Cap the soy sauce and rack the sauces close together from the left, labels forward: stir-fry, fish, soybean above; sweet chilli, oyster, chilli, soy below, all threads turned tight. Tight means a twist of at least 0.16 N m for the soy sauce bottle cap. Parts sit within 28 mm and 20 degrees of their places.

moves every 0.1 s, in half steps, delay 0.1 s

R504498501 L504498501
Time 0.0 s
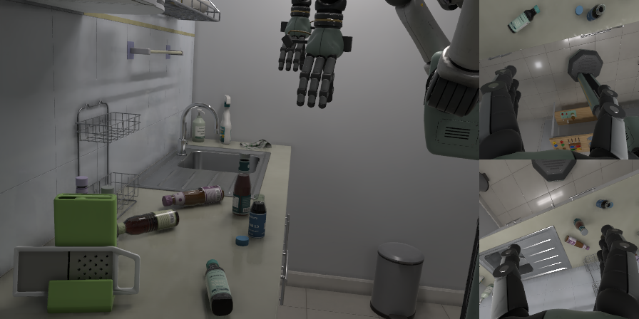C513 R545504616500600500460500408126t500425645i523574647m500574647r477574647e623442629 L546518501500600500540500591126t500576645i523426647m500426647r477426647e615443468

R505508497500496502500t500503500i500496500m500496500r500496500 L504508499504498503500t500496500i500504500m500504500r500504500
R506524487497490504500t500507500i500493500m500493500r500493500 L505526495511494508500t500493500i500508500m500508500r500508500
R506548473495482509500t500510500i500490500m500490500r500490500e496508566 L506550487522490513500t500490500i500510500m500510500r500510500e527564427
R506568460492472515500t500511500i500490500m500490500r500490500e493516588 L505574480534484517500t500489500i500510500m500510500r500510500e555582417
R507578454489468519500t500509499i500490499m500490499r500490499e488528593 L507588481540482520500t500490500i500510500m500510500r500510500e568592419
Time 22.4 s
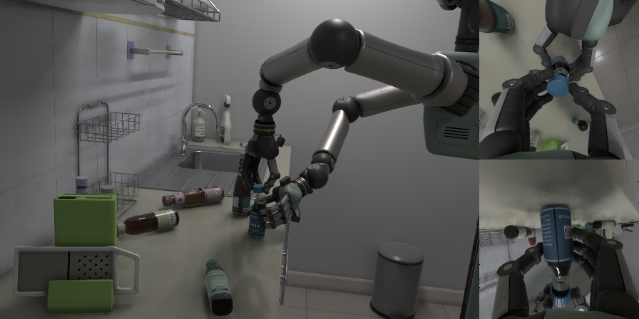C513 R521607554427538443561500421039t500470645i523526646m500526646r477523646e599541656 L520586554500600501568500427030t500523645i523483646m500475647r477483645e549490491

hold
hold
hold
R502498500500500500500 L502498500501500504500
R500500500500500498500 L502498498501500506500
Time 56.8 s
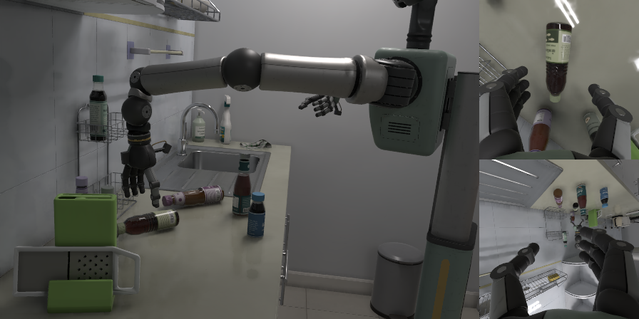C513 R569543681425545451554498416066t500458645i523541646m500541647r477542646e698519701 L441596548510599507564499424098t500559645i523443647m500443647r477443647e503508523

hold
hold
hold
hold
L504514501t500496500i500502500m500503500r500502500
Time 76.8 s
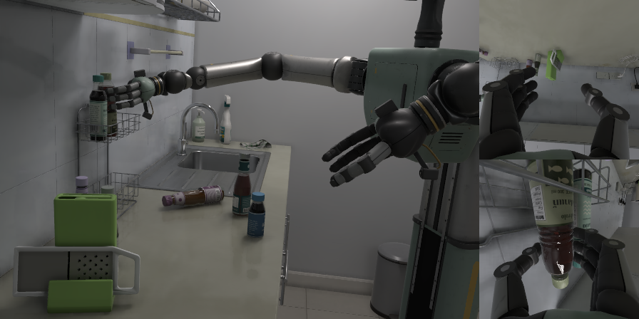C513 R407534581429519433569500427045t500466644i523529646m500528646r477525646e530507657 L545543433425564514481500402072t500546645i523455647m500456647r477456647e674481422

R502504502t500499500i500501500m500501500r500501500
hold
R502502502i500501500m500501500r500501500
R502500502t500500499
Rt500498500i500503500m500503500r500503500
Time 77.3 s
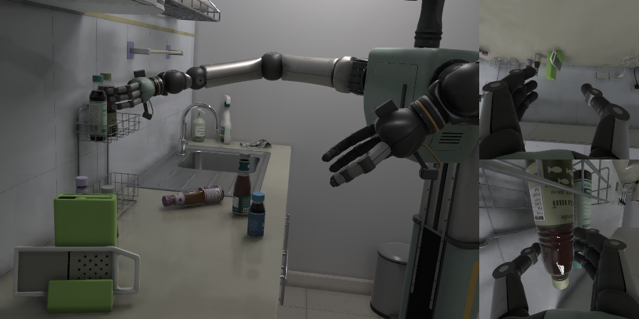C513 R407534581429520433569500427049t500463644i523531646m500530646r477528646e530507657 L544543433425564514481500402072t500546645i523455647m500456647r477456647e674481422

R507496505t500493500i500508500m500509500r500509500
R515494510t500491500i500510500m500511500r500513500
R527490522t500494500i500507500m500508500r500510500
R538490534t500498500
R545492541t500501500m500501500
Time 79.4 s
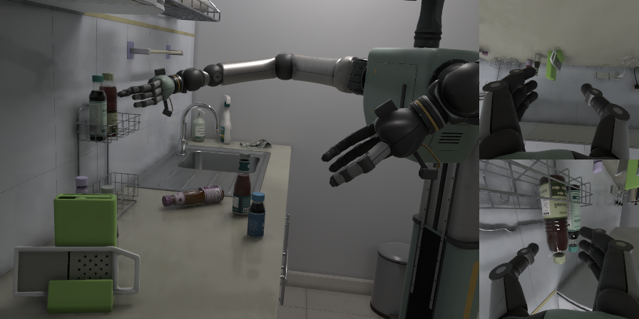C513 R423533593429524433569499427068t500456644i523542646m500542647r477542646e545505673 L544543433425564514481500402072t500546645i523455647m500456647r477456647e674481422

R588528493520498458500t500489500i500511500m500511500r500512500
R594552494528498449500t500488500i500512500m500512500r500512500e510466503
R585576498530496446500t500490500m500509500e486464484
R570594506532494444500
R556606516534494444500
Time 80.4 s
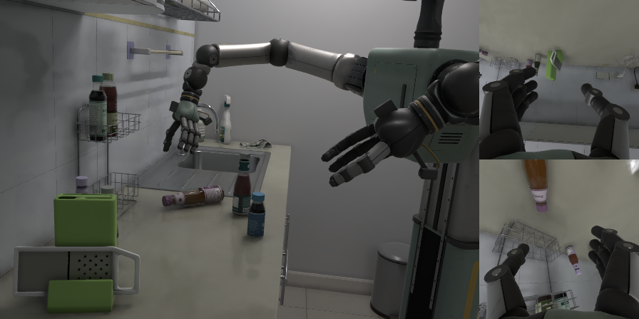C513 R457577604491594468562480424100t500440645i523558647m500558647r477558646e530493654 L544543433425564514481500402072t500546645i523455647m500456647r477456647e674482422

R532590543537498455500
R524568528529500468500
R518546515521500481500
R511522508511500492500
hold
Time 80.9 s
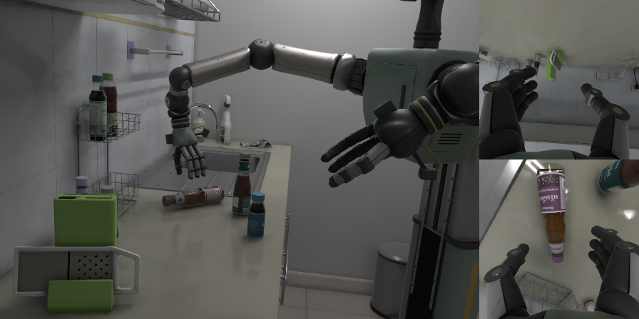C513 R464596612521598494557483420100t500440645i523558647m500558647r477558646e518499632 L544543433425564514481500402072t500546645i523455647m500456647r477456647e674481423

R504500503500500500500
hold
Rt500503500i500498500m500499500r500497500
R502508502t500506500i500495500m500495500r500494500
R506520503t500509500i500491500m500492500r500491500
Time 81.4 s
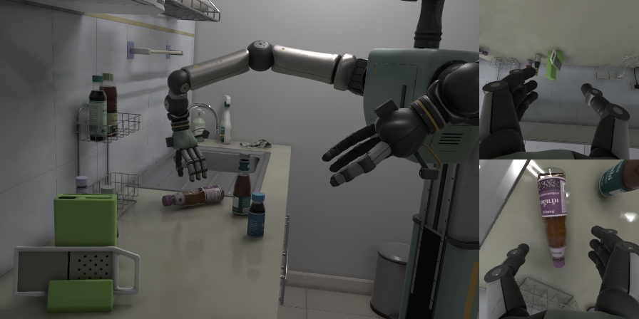C513 R464596613521598494557483419099t500441645i523558647m500558647r477557646e518499632 L544543433425564514481500402072t500546645i523455647m500456647r477456647e674482422

R509538505t500510500i500489500m500489500r500494500
R511552506502500502500i500495500m500495500r500494500
R511558506i500496500m500495500r500495500
R512558502t500500501i500497500
R510548501t500496500i500499500m500499500r500498500
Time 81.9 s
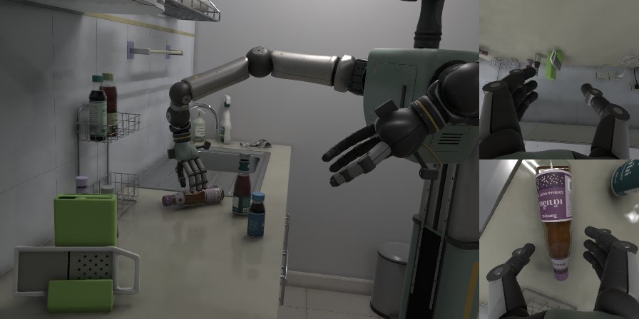C513 R466609614521598495557484419079t500451645i523548647m500548647r477547646e517507633 L544543433425564514481500402072t500546645i523455647m500456647r477456647e674482423

R508536499t500499500i500499500m500499500
R506522501t500501500i500499500m500499500r500499500
R506512501t500511500i500494500m500494500r500495500
Rt500502500i500499500m500499500r500500501
Rt500501500i500501500r500501500
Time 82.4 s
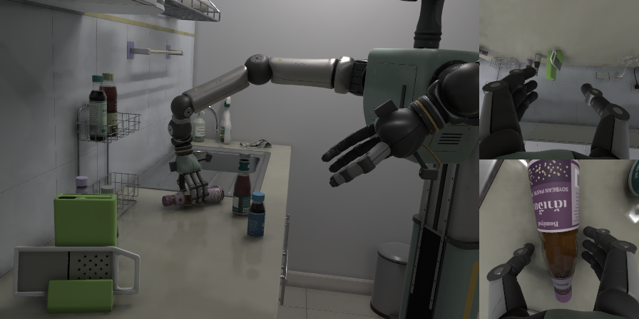C513 R467616613521598495557484419074t500453645i523544647m500544647r477544646e517510633 L544543433425564514481500402072t500546645i523455647m500456647r477456647e674481423

Rr500502500
Rt500499500
R502500502t500501500i500498500m500498500r500498500
Rt500505500i500494500m500494500r500495500
Rt500508500i500491500m500491500r500491500
R502498500t500511500i500489500m500489500r500489500
Rt500511500i500488500m500489500r500488500
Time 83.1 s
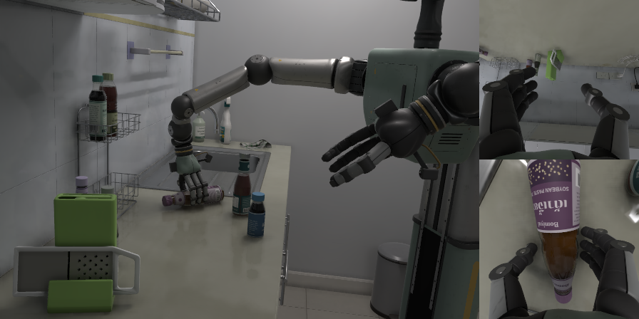C513 R467616613520598495557484419065t500457645i523540647m500539647r477540647e517510633 L544543433425564514481500402072t500546645i523455647m500456647r477456647e674482423

Rt500511500i500488500m500489500r500488500
Rt500511500i500501500m500499500r500495500
Rt500500499i500503500m500502500r500495500
Rt500510498i500494499m500494499r500497499
Rt500519495i500486498m500485497r500491498
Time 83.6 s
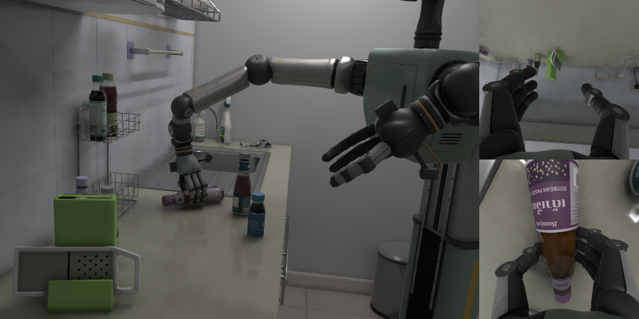C513 R467616613521598495557484419050t500466645i523535647m500534647r477529647e517510633 L544543433425564514481500402072t500546645i523455647m500456647r477456647e674482423

Rt500528490i500482496m500481495r500487496
Rm500483496
Rt500529490i500483496m500482496r500488497
Rt500528491
hold
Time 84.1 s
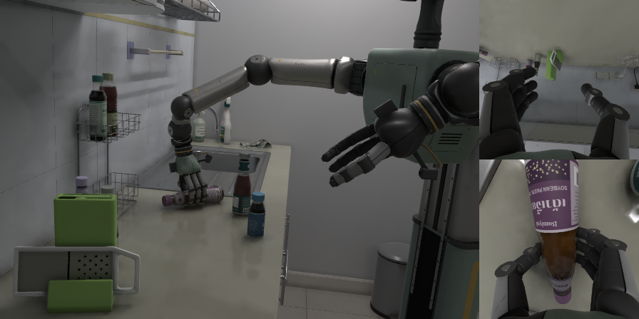C513 R467617613521598495557484419046t500467644i523532647m500531647r477526646e517510633 L544543433425564514481500402072t500546645i523455647m500456647r477456647e674481423

R502494500
R502484500
R502470500
R501444496503504508500
R499420492508510517500
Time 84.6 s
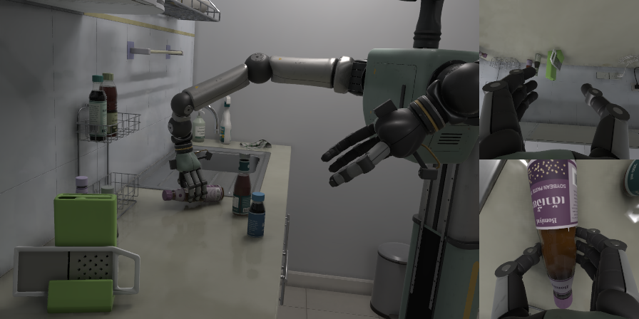C513 R467611613518598496556486419046t500467644i523532647m500531647r477525646e518507636 L544543433425564514481500402072t500546645i523455647m500456647r477456647e674481423

R498398484510516526500
R501392478511522534500t500526492r500491498
R504394470510524542500
R507400463508526544500
R511402453502526543500
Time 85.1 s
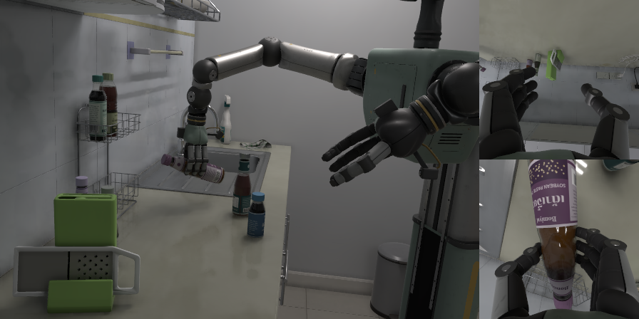C513 R466585607484599504540510409046t500467644i523532647m500531647r477525646e528493652 L545543433425564514481500402072t500546645i523455647m500456647r477456647e674482423

R512400445498524544500
R510396447496524544500e514456500
R503390452494526544500e511438483
R489388462492526543500e510432475
R475390474494526544500e509430467
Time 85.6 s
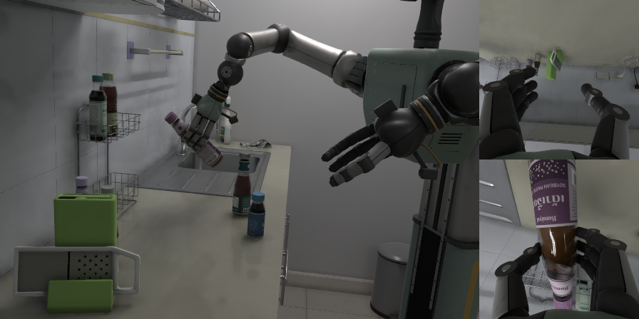C513 R466557594446584508511517402046t500467644i523532647m500531647r477525646e533480652 L544543433425564514481500402072t500546645i523455647m500456647r477456647e674481422

R459396490495524546500e505444464
R449406505497524546500e496470469
R439416517498524544500
R431424526499522546500
R426430536501522549500
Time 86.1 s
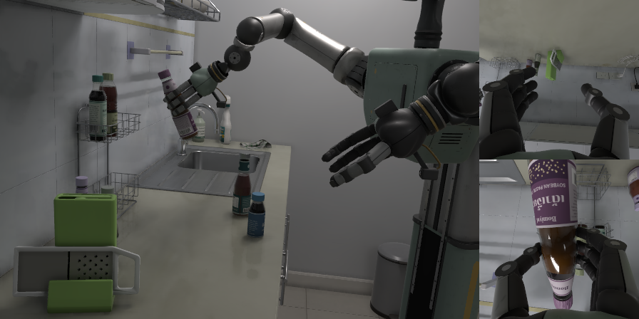C513 R450532595419554521482512402046t500468644i523532647m500531647r477525646e533471645 L544543433425564514481500402072t500546645i523455647m500456647r477456647e674481422

R424436539501520549500
R423444541501518547500t500525493i500483496m500483496r500493499
R427452540502516543500e483510477
R445464532503510533500t500524493e488508484
R466474523503506523500r500492498e492506489
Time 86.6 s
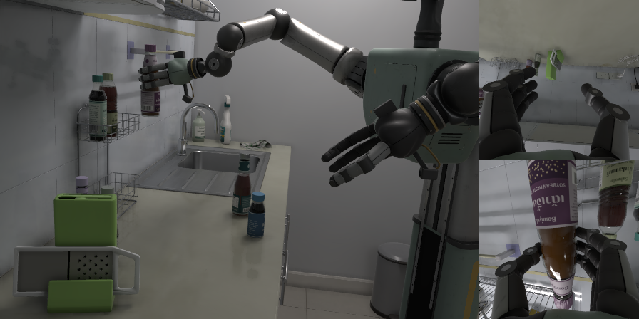C513 R430518605408519535465502407046t500468644i523532647m500531647r477525646e529473639 L544543433425564514481500402072t500546645i523455647m500456647r477456647e674481423

R486486514500504512500
hold
hold
hold
hold
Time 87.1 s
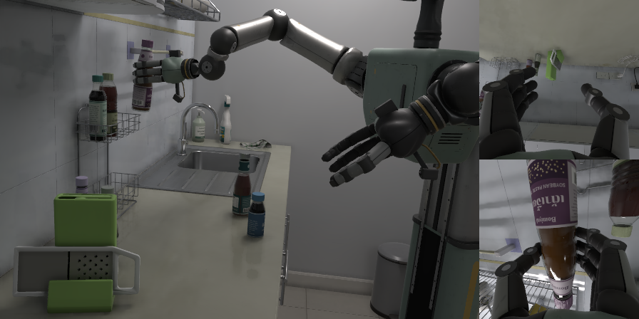C513 R428516607408514537463500407046t500468644i523532647m500531647r477525646e528474639 L544543433425564514481500402072t500546645i523455647m500456647r477456647e674481423

hold
hold
R504498503
hold
hold
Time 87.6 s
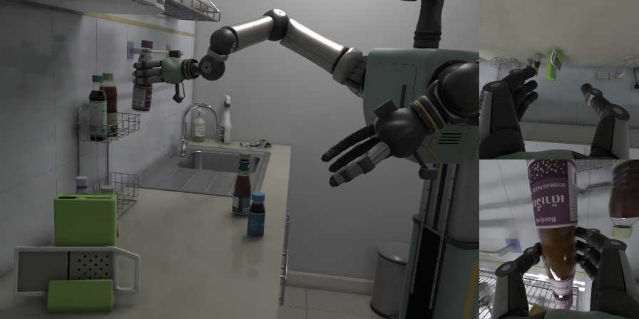C513 R427517607408515537463500407046t500468644i523532647m500531647r477525646e528474639 L544543433425564514481500402072t500546645i523455647m500456647r477456647e674481423

hold
R492496503
R479494505499500496500e495512503
R462494509497500493500e495518507
R448494511495500491500e492516499
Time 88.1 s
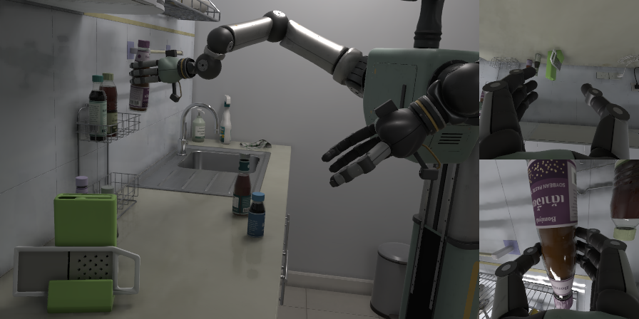C513 R422517608409517537463500407046t500468644i523532647m500531647r477525646e528476640 L544543433425564514481500402072t500546645i523455647m500456647r477456647e674481423

R442496512495500491500e487522494
R446502510495500493500e485524492
R460516510497500493500
R477528505
R492540501498500500500
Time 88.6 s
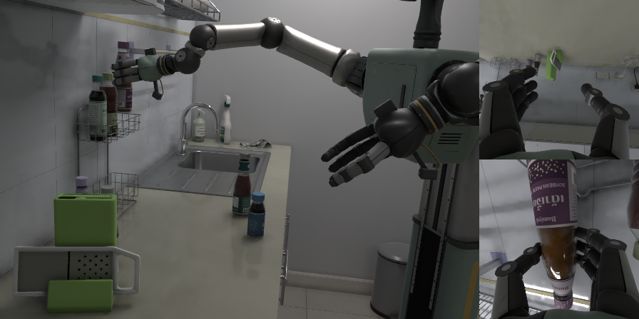C513 R409521610410525537462500408046t500468644i523532647m500531647r477525646e524481638 L544543433425564514481500402072t500546645i523455647m500456647r477456647e674481423

R502542502
R504542503
R504534501
R504526501
R504518499e495504491
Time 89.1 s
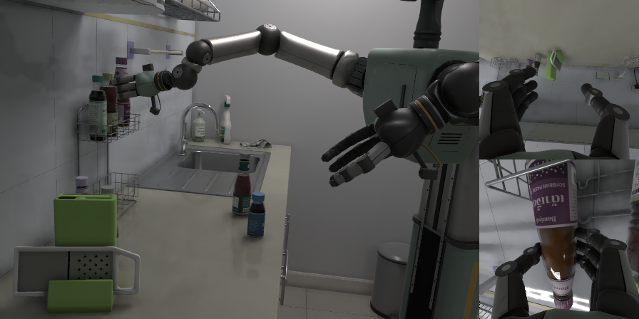C513 R409532610410524537462499408046t500468644i523532647m500531647r477525646e523486637 L544543433425564514481500402072t500546645i523455647m500456647r477456647e674481423

R506510501
R504502501
hold
R504502503500500498500
hold
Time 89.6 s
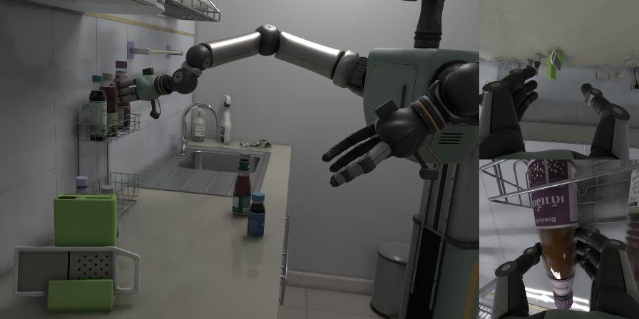C513 R409533610410524537462499408046t500468644i523532647m500531647r477525646e522486637 L545543433425564514481500402072t500546645i523455647m500456647r477456647e674481423

hold
Rt500512497i500492498m500491498r500497499
Rt500501500i500500501m500500501r500500501
R500500502t500499500i500501500m500501500r500501500
R500498502
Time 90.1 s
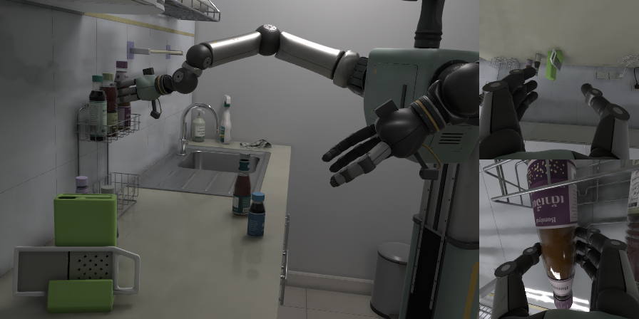C513 R409533610410525537462499408049t500466645i523534647m500533647r477526647e522486637 L545543433425564514481500402072t500546645i523455647m500456647r477456647e674481422

Rt500500499i500501500m500501500r500501500
R502496502t500499500i500501500m500501500r500502500
Rt500496500i500505500m500505500r500505500
R504496503500498500500t500491501i500507500m500508500r500512500
R504498503500492502500t500490500i500508499m500508499r500514500e509504522
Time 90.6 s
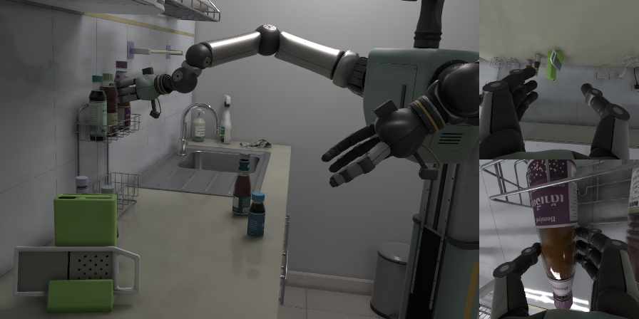C513 R409533610410525536462500407057t500462645i523538647m500537647r477531647e523486637 L544543433425564514481500402072t500546645i523455647m500456647r477456647e674481422

R503500505498484502500t500494500i500505499e519510547
R505502509498470502500m500503500e535512576
R504502511498458502500r500503500e547518592
R504502511497452504500e553530593
R505498509497450506500e551542582
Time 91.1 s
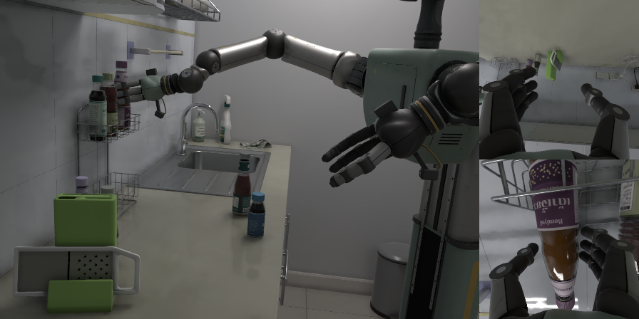C513 R409534611403524509490498401068t500456645i523542646m500543647r477542647e532490657 L545543433425564514481500402072t500546645i523455647m500456647r477456647e674481423

R503498507497450506500e546552569
R503498505497448506500e539552554
R503496507499448508500
R503496507499448508500
R503496507499450506500
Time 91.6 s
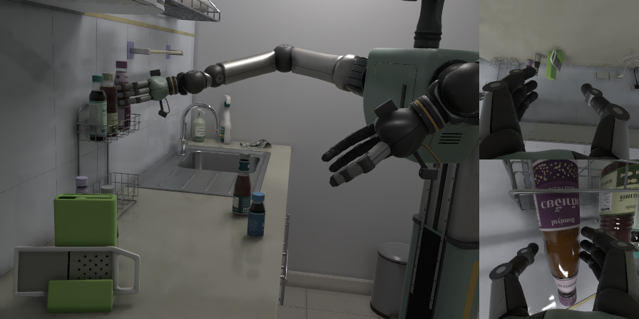C513 R409534611408519464536497407068t500456645i523543646m500543647r477542647e542501669 L544543433425564514481500402072t500546645i523455647m500456647r477456647e674481422

R503498507499450506500
R501496506499452506500
R501500504499454506500
R504500501499464506500
R504498501499476504500
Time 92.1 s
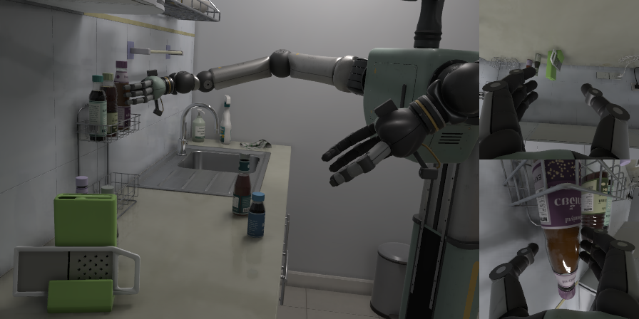C513 R410534612429514431570499429068t500456645i523543646m500543647r477542647e538505666 L544543433425564514481500402072t500546645i523455647m500456647r477456647e674481422

R504496499500488502500
hold
hold
R502498500500500500500
hold
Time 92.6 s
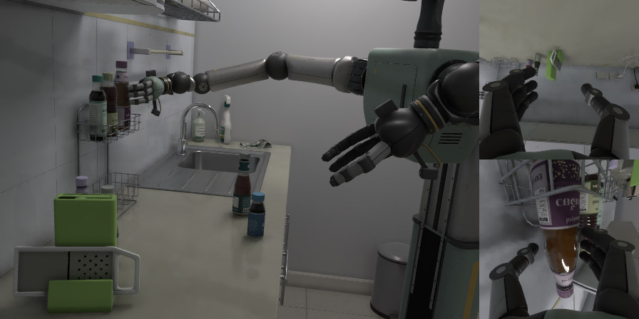C513 R410533612433514427574500433068t500456645i523543646m500543647r477542647e536507665 L545543433425564514481500402072t500546645i523455647m500456647r477456647e674481422

R502498500
hold
hold
R504496499
R504496499
hold
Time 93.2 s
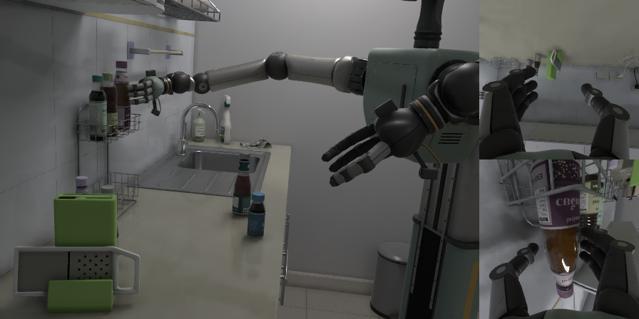C513 R410533611433514427574500433068t500456645i523543646m500543647r477542647e536506665 L544543433425564514481500402072t500546645i523455647m500456647r477456647e674481422

hold
R503496496t500504500i500496500m500497500r500496500
R505496493t500507500i500493500m500493500r500493500
R505496493t500510500i500490500m500490500r500490500
R505496497t500512500i500489500m500488500r500489500
R503496496t500504500i500497500m500497500r500498500
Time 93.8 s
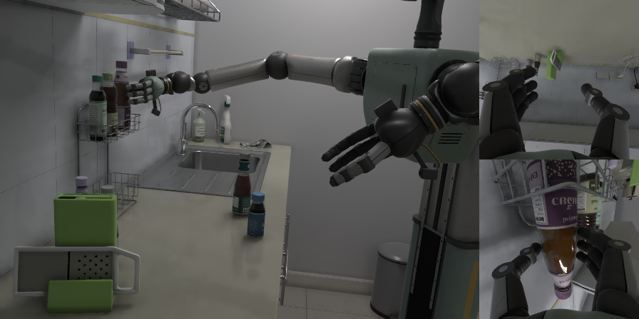C513 R410533610433514427574500433052t500464645i523534646m500534647r477533647e537506665 L544543433425564514481500402072t500546645i523455647m500456647r477456647e674481422

R502498498t500507499i500497500m500497500r500497500
Rt500518495i500491498m500493498r500493498
Rt500528491i500485497m500486497r500487497
hold
Rt500528491i500482496m500483496r500487497
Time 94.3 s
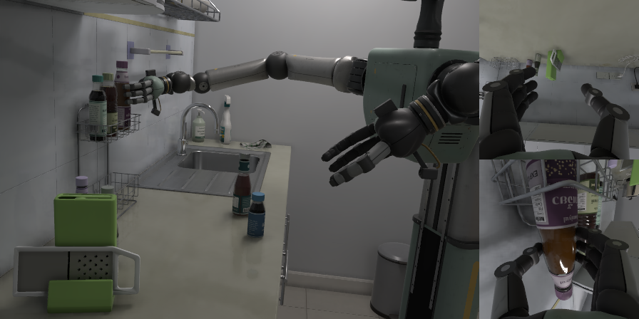C513 R410533610433514427574500433048t500467644i523534646m500533647r477529646e536506665 L544543433425564514481500402072t500546645i523455647m500456647r477456647e674481422

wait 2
R502494498
R503490494500502500500
R501486482500508500500
R500484472500512502500
R501484464500512502500
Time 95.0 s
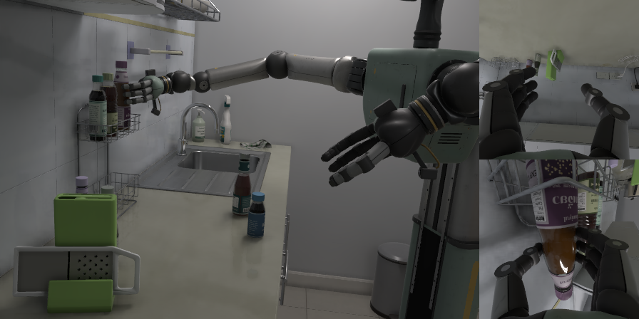C513 R410532608431514429571499430047t500468644i523534646m500533646r477529646e537505665 L544543434425564514481500402072t500546645i523455647m500456647r477456647e674481422

R501490464500510500500
R500496470500508500500
R501502480
R501504492
R502502498
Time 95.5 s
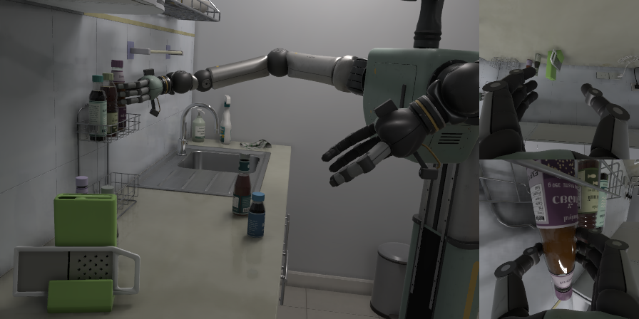C513 R409533600426514434566500425047t500468644i523534646m500533646r477529646e536504664 L544543433425564514481500402072t500546645i523455647m500456647r477456647e674481423

R504498501
hold
hold
hold
Rt500521494i500486497m500487497r500491498
